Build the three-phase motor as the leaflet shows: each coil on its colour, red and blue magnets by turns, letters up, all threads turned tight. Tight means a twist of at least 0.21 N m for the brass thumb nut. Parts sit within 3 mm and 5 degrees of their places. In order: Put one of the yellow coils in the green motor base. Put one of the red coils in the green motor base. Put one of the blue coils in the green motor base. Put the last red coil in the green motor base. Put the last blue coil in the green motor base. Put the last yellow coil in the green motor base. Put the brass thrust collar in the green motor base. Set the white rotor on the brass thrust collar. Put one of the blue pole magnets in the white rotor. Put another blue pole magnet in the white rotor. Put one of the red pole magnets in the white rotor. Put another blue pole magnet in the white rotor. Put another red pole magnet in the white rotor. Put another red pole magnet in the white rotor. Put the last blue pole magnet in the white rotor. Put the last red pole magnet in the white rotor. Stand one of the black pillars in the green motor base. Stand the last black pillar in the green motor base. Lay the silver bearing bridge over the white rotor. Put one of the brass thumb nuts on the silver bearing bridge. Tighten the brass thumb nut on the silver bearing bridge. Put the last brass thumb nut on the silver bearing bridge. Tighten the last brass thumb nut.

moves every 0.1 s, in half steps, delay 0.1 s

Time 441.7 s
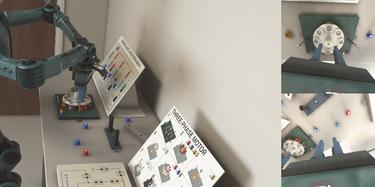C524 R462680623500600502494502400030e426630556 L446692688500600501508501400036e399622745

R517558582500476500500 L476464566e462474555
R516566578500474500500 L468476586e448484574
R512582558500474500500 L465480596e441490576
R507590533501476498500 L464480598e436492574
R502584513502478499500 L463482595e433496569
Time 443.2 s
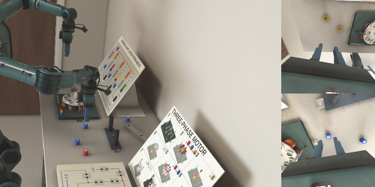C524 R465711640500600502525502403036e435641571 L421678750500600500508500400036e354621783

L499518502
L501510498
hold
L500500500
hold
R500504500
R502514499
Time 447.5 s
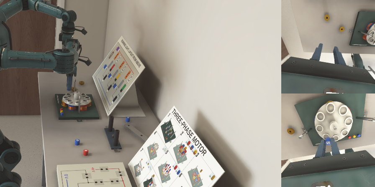C524 R436700693499600502526502403018e439639618 L421681751500600501508501400036e354622784

R501524504
R500514500
hold
hold
hold
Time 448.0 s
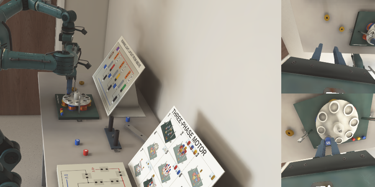C524 R436704694500600502526502403018e439641619 L421681751500600500508500400036e354622784

R498500499e500496500
R498502499e500496500
R498504499e500500500
R498506499e500500500
R498506499
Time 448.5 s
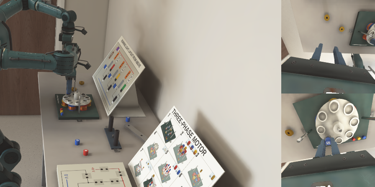C524 R435705694500600502526502403018e439641619 L421681751500600500508500400036e354622784

R500506500
R500508500
R500510500
R500510500
R500508500
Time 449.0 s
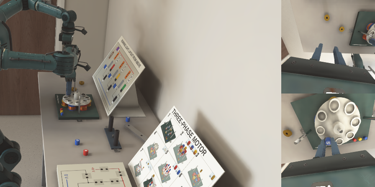C524 R435707694500600502526502403018e439642619 L421681751500600500508500400036e354622784

R500506500
hold
hold
R500502500501500502510
hold
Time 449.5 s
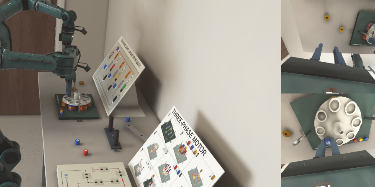C524 R435708694499600502526502403023e439642619 L421681751500600500508500400036e354622784

R500502500500500500500
hold
R500496500
R500484500
R501470498
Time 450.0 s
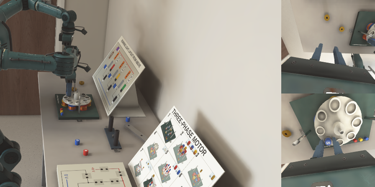C524 R435707694499600502526502403028e439642619 L421681751500600500508500400036e354622784

R501454496
R503448489
R510462466
R517486438
R524502415e507490414
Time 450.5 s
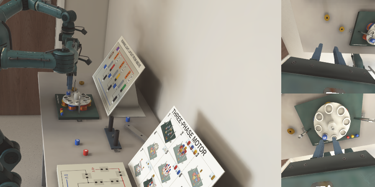C524 R438698687500600502526502403028e440637611 L421681751500600500508500400036e354622784

R526510401
R526512393
R527512391
R528512394
R528512394499500502508
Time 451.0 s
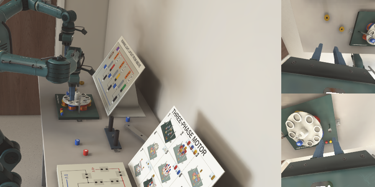C524 R445700659500600502526502403028e439637583 L421681751500600500508500400036e354622784

R528510394e468496407
R529510392
R528510394
R526512393
R528512394
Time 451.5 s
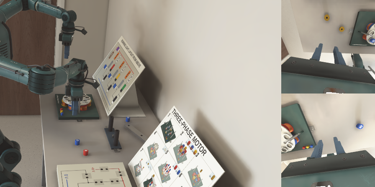C524 R454703630500600503526503403036e429638559 L421681751500600500508500400036e354622784

R528512395
R525510403e454498444
R522510415
R517512436
R511518457
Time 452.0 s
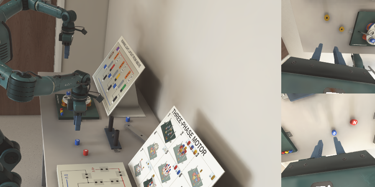C524 R460706607500600502526502403036e417639545 L421681751500600500508500400036e354622784

R506522479
R502522494
R500514500
hold
hold
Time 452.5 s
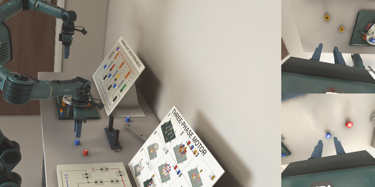C524 R461710604500600502526502403036e416640544 L421681751500600500508500400036e354622784

hold
R502510501
R506522500
R507536498
R504540499
R502534499
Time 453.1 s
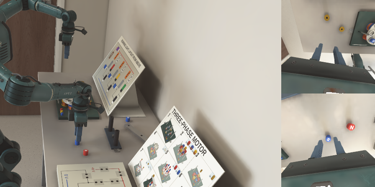C524 R462717604500600502526502403036e417642545 L421681751500600500508500400036e354622784

R500522500
R500510500
hold
R500500500
R500500500500500500464
hold
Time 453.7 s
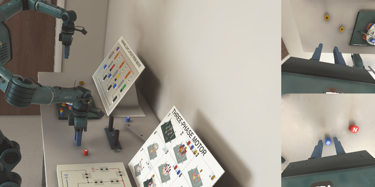C524 R462720604500600502526502403036e418643546 L421681751500600500508500400036e354622784

hold
hold
hold
hold
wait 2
R500486500
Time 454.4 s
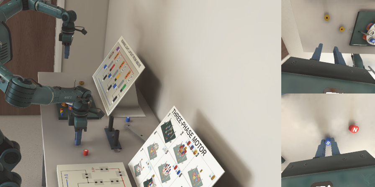C524 R462720604500600502526502403018e418643546 L421681751500600500508500400036e354622784

R499474502
R497468511
R491470529e512484510
R485474556
R481478578
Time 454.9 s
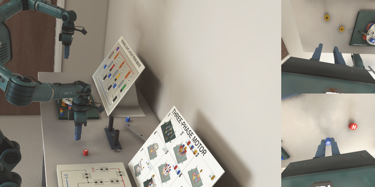C524 R461713608500600502526502403018e420640548 L421681751500600501508501400036e354622784

R474480592
R473480596
R472480600
R472480598e544490568
R472478600
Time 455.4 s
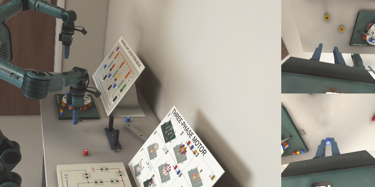C524 R453708633500600502526502403018e431640564 L421681751500600501508501400036e354622784

R474478599
R474480599
R472480598501500498500
R473480596
R474480592e518490587
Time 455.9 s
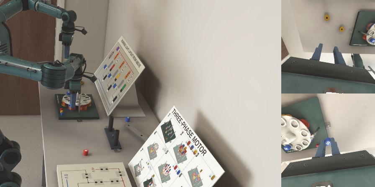C524 R445702659500600502526502403018e440639586 L421681751500600501508501400036e354622784

R479484577e511490574
R483490562e505492558
R490506539
R496518522
R498524508
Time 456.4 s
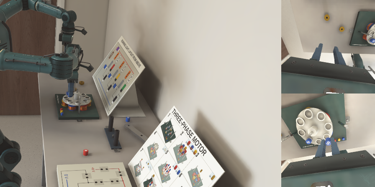C524 R441701676500600502526502403018e441638600 L421681751500600500508500400036e354622784

R499522502
R501514498
hold
hold
hold
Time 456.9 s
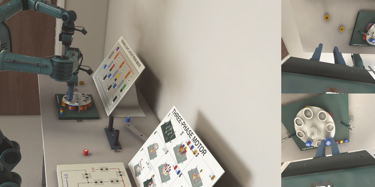C524 R440704676500600502526502403018e441640601 L421681751500600500508500400036e354622784

R500502500
R501506502
R501508502498500499500
R500508500
R500510500
R500510500
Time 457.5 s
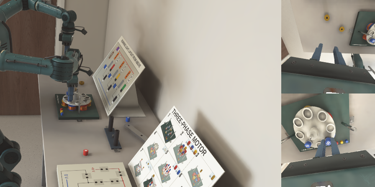C524 R441707676500600501526501403018e441641601 L421681751500600500508500400036e354622784

R500510500
R500508500
R500506500
hold
hold
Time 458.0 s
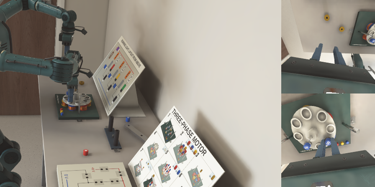C524 R441708677500600501526501403018e441642601 L421681751500600500508500400036e354622784

R498502499500500500510
hold
R500502500
hold
R500492500
R500480500
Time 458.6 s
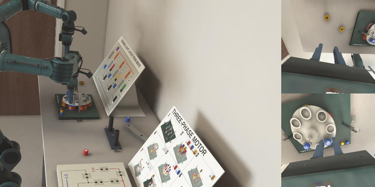C524 R441708676500600501526501403028e441642601 L421681751500600500508500400036e354622784

R502460501
R502438499
R504436487
R510454467e498472466
R519478443e495482442
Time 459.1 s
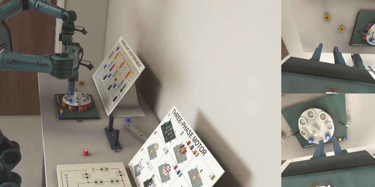C524 R441696675500600502526501403028e441635597 L421681751500600500508500400036e354622784

R529496419e490492424
R531508405
R533510399
R533512399
R533512399
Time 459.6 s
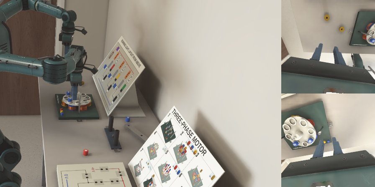C524 R450696652501600502526502403028e436635574 L421681751500600500508500400036e354622784

R533510399499500502508
R533510397
R533510399e456502430
R533510399e455498436
R535510400e455500442
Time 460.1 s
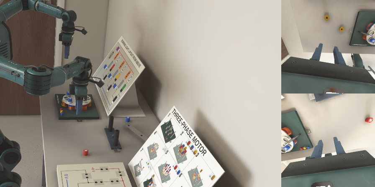C524 R459698624500600502526502403036e425637554 L421681751500600500508500400036e354622784

R535512398e458504452
R535510400
R532510401
R530510407
R526512420
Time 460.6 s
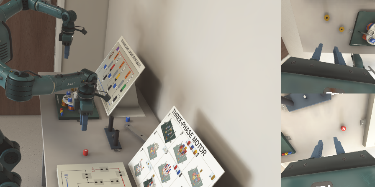C524 R468701597500600502526502403036e415638543 L421681751500600500508500400036e354622784

R520520441
R512536466
R504542487
R501534496
R500520500
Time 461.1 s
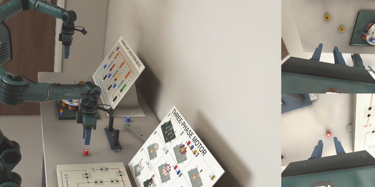C524 R472709587500600501526501403036e413641541 L421681751500600500508500400036e354622784

hold
hold
hold
R502510499
R505522497
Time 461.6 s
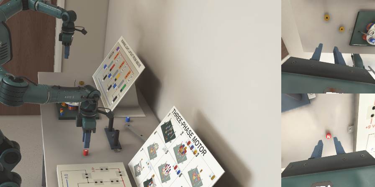C524 R472711587501600501526501403036e413641542 L421681751500600500508500400036e354622784

R504534499
R504538499e508502507
R502534499
R502522501
hold
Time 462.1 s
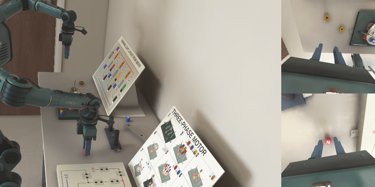C524 R473720586501600501526501403036e415642543 L421681751500600500508500400036e354622784

hold
hold
R500500500500500500464
hold
hold
hold
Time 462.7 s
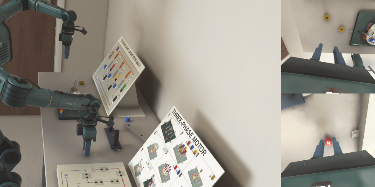C524 R473720586501600501526501403020e415643543 L421681751500600500508500400036e354622784

hold
hold
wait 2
R500486500
R499472502
R493466515500498500500
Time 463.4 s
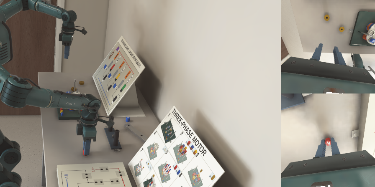C524 R473718586501600501526501403018e415642543 L421681751500600500508500400036e354622784

R488470534500496500500
R477476562500494500500
R469480587500494500500
R464480598500494500500
R463480602500492500500e537490536
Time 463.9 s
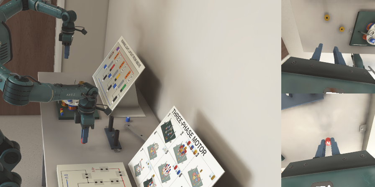C524 R468711601501600501530501405018e419641547 L421681751500600500508500400036e354622784

R460480603500492500500
R460480603500494500500
R460480603502494501500
R462480604502492501500
R462480604500492500500e545490572
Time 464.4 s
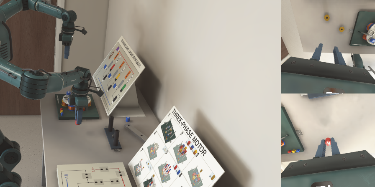C524 R457706629501600501536501407018e430640561 L421681751500600501508501400036e354622784

R463480602500492500500
R463480602500492500500
R463480602500494500500
R462480604500494500500
R462480604500492500500e522486594
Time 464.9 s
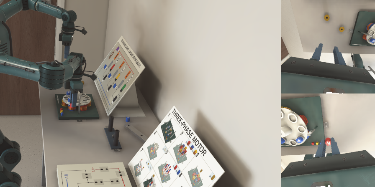C524 R446700656500600501542500409018e439638584 L421681751500600501508501400036e354622784

R463480602502492499500
R465482596502494499500
R469488581500494500500
R477498562500496500500
R486520538502496501500
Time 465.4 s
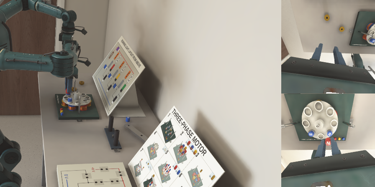C524 R436696681500600500548500412018e441636607 L421681751500600501508501400036e354622784

R493540517502496501500
R499542504
R499530502
R500514500
hold
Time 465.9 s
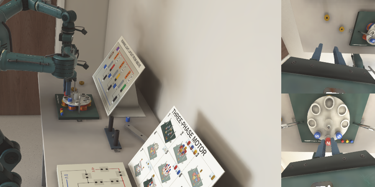C524 R435704684500600501549501413018e441641609 L421681751500600500508500400036e354622784

hold
hold
R500502500
R500506500
R498508499
R498510499
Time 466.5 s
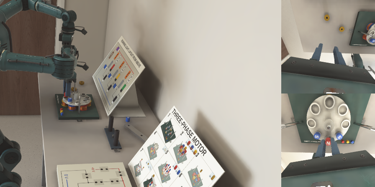C524 R435705684500600501549501413018e440641609 L421681751500600500508500400036e354622784

R500510500e499498502
R500510500
R500508500
R500508500
R500506500
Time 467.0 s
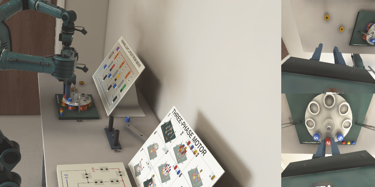C524 R435708684500600501549501413018e440642609 L421681751500600500508500400036e354622784

hold
hold
R500502500500500500510
hold
hold
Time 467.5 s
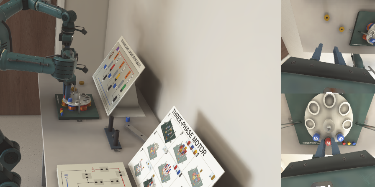C524 R435708684500600501549501413028e440642609 L421681751500600500508500400036e354622784

hold
R500496500
R500484500
R500468500
R504448495
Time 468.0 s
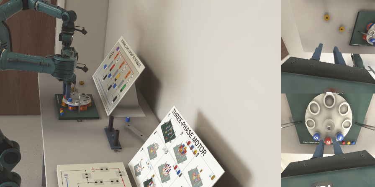C524 R434705684500600501549501413028e440641609 L421681751500600500508500400036e354622784

R507436483
R519438460
R529450433
R536454415e495472415
R539454407e489472413
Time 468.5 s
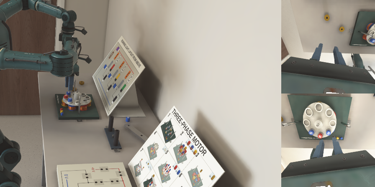C524 R440690671501600502549501413028e441633595 L421681751500600500508500400036e354622784

R541452406e483478411
R540454410499500502500e479480418
R535460419e478486428
R529468432
R519482451
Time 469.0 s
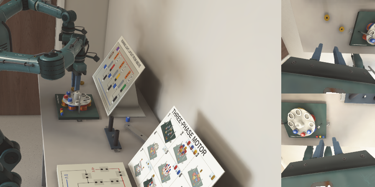C524 R450679649500600502550502413028e436629574 L421681751500600500508500400036e354622784

R513498471
R506514487
R501520496
R500514500
R500506500
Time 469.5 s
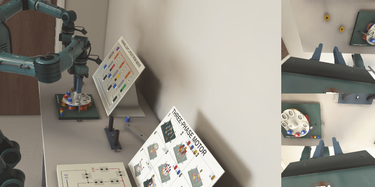C524 R452681645500600502550501413028e434630571 L421681751500600500508500400036e354622784

hold
hold
B500500501
B504496508
B511489520
B520481534
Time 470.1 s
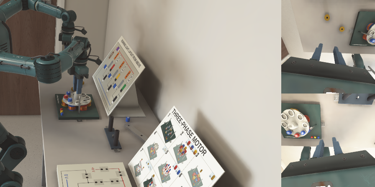C524 R453681646500600502551501414028e439630572 L421681751500600500509500400036e353622783

B527475546
B531471555
B533470559
B533470558
B531472553
